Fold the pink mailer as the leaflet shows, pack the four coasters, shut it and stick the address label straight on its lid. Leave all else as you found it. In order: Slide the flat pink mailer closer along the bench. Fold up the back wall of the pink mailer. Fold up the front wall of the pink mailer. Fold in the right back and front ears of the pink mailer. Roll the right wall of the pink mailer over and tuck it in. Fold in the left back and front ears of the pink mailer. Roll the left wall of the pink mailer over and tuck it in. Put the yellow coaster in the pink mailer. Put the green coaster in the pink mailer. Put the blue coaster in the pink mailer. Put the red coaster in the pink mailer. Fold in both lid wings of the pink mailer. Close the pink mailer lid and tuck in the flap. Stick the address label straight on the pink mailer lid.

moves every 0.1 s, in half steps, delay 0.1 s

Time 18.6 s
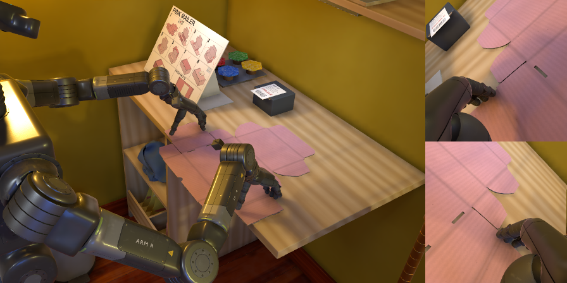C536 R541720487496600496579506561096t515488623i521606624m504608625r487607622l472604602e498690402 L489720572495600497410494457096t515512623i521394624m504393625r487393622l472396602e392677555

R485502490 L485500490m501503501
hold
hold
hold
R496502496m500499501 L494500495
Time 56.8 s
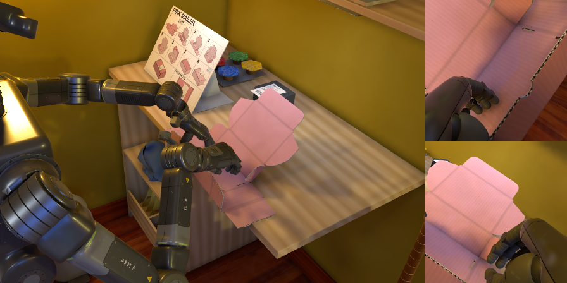C536 R516697491520592534574463556009t515535623i521559625m504560625r488561622l472563609e484705395 L496719534486599495402485490066t515490626i521410626m504410625r488411621l472409608e403672553

R472498456499502501500 Lt500496499i500507500r500505500l500504501
R473502455500502500500 L490530499t500500499i500505500m500502501
R479526452 Li500507500m500502500r500503500l500503500
R489558450 Lt500500499r500504500l500504500
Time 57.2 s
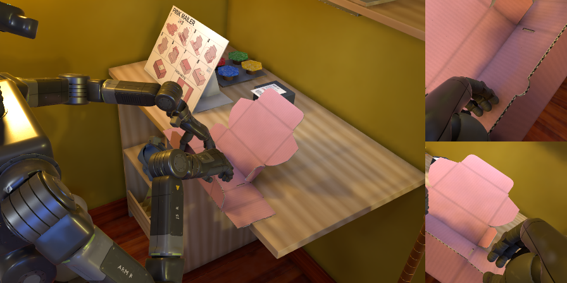C536 R511697483520592533576464555013t515533625i521561626m504561625r488561622l472563609e482706388 L496719534486599495402485490064t515491625i521410625m504414624r488415621l472413609e403672553

R498592466 Lt500499500i500505501m500501501
R505608488499500501500 L489530498t499500500m500500501
R521586516496500504500 Li500504501
R540544530491502508500 L487532499t500501500
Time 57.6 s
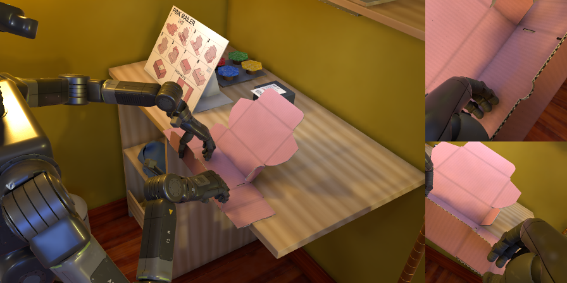C536 R509711476520592533576464554013t515533625i521561626m504561625r488561622l472563609e475710375 L497719534486599495402486490066t515493624i521411625m504415625r488419621l472417609e403672553

R552506544487504512500 Li500504500
R550490550481504515500e554476580 Lr500501500
R530482554480506520500
R505476555479508524500
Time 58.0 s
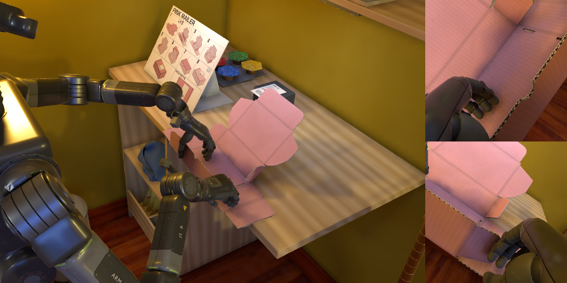C536 R517717482514596525579474555013t515533625i521560626m504560625r488561622l472563609e479708385 L497719534486599495402486490067t515494624i521411625m504415624r488419621l472417609e403673553

R482474551484510524500
R471478544490508518500i501501500 L487532499
R470484537494506513500
R471486539496504510500i501501500e507486546
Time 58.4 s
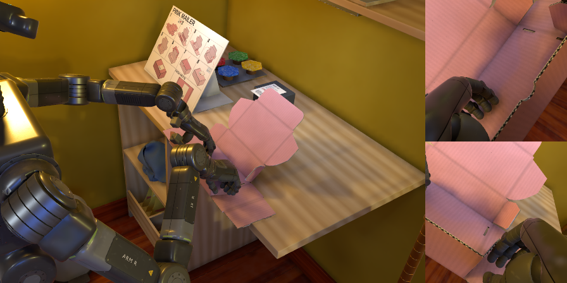C536 R515713490502599514584491553013t515533625i521560626m504561625r488561622l472563609e484704402 L497719534486599495402486490068t516496624i521411625m504415624r488420621l472417609e403673553

R471490544499500510500e516478536
R476492545502494507500e517478526
R477496547503490505500e514480523
R480498544503490505500t501501499e517480520
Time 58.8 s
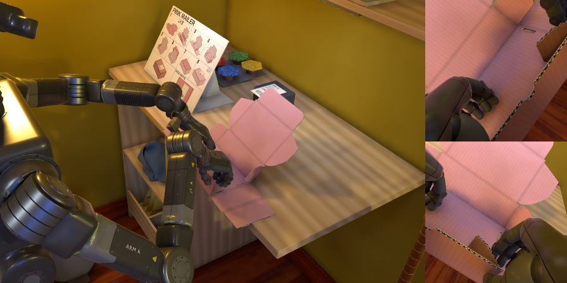C536 R510711497496599513585497552015t515532625i521562626m504561625r488561622l472563609e486701409 L497719535487599495402486490069t516496624i521411624m504415624r488420621l472417609e402673553

R489486525503490503500t500501499i500498499e522478509
R500464500501488501500e525478496
R513440474508488494500e527482473
R519422455513486488500
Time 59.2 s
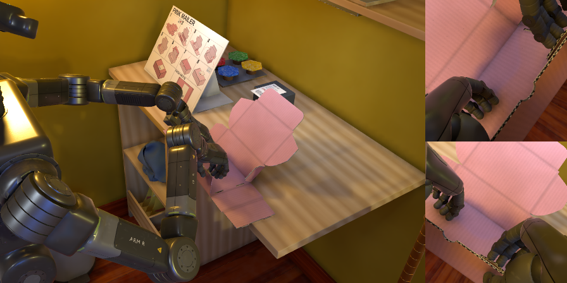C536 R507708503493599514581498558013t515533624i521562625m504561625r488561622l472563609e490697411 L497719535487599495402486490068t516496624i521411624m504415624r488420621l472417609e403673553

R517436459515490486500
R510464477
Ri500500501
hold
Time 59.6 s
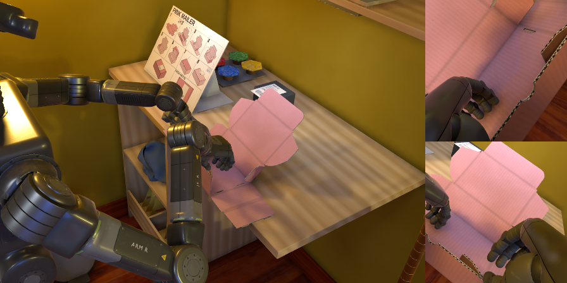C536 R510697496499598521577488563013t515533624i521561625m504561626r488561622l472563609e493695404 L497719535486599495402486490068t515496624i521411624m504415624r488420621l472417609e403673553

hold
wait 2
R499498501
R497498500
R497498500500498500500
